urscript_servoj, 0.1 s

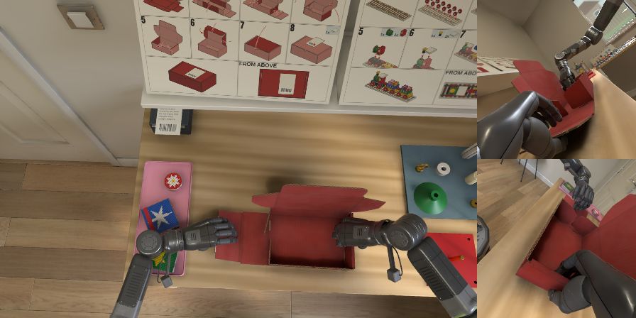R joints 79 26 -74 70 97 -70 -52, 561 -74 28, 1 -9 -100, 0 100 -9, 5, tips 14 36 124, 21 54 124, 4 57 124, -12 58 122, -27 58 109. L joints 35 51 -31 74 140 -65 -93, 517 259 30, 23 -66 -72, -24 67 -70, 23, tips 15 -25 124, 21 -64 125, 4 -62 125, -12 -63 121, -28 -64 109. Torso joints 208. Base. Camera 369 202 1163, 33 6 -94, 16 -99 -1
servoj([1.3792, 0.4554, -1.2978, 1.2280, 1.6864, -1.2219, -0.9105]) # right
rq_move(243) # right
set_thumb([0.014, 0.036, 0.124]) # right
set_index([0.021, 0.054, 0.124]) # right
set_middle([0.004, 0.057, 0.124]) # right
set_ring([-0.012, 0.058, 0.122]) # right
set_little([-0.027, 0.058, 0.109]) # right
servoj([0.6188, 0.8970, -0.5447, 1.2857, 2.4483, -1.1328, -1.6180]) # left
rq_move(194) # left
set_thumb([0.015, -0.025, 0.124]) # left
set_index([0.021, -0.064, 0.125]) # left
set_middle([0.004, -0.062, 0.125]) # left
set_ring([-0.012, -0.063, 0.121]) # left
set_little([-0.028, -0.064, 0.109]) # left
set_torso([0.208])
set_base([0.000, 0.000, 0.0000])

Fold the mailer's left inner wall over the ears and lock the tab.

servoj([1.3696, 0.4541, -1.3030, 1.2211, 1.6836, -1.2176, -0.9139]) # right
rq_move(255) # right
set_thumb([0.017, 0.055, 0.116]) # right
set_index([0.020, 0.048, 0.121]) # right
set_middle([0.005, 0.052, 0.122]) # right
set_ring([-0.012, 0.055, 0.120]) # right
set_little([-0.027, 0.057, 0.109]) # right
servoj([0.6531, 0.9081, -0.5686, 1.2959, 2.4183, -1.1379, -1.5777]) # left
rq_move(206) # left
set_index([0.021, -0.059, 0.125]) # left
set_middle([0.004, -0.057, 0.125]) # left
set_ring([-0.012, -0.058, 0.121]) # left
set_little([-0.028, -0.060, 0.109]) # left
set_base([0.000, 0.000, -0.0003])
